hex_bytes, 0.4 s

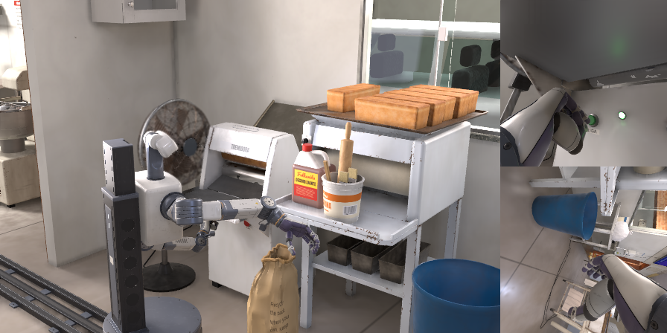R 201 943 2056, 28 60 -75, 91 10 41, 76, tips 15 2 124, 21 92 126, 4 92 126, -12 92 121, -28 93 108. L -181 1241 3129, 64 14 75, 36 81 -46, 0, tips 21 -44 80, 18 -46 124, 6 -43 75, -10 -40 66, -22 -39 60. Base. Camera 1740, 0 28 96, 100 0 0

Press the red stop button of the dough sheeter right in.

8008008008008008003608008008008008008008008008008008008008008008009E094F7EE800800800FFF80080080080880F803800800800800800800800800800800800800
